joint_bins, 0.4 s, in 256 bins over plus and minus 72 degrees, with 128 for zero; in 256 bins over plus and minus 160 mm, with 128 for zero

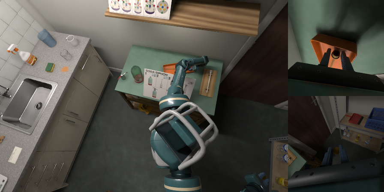R joints 40 44 -18 133 50 -89 -152, 481 -196 380, 74 30 -60, 37 -93 -1, 21. L joints 47 70 -84 47 -100 74 -18, 265 698 28, -42 23 -88, -6 -97 -22, 32. Torso joints 482. Base. Camera -25 -46 1331, -12 34 -93, 99 -2 -13

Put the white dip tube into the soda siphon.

128 128 128 128 128 128 128 35 130 131 128 133 127 130 129 79 128 128 128 128
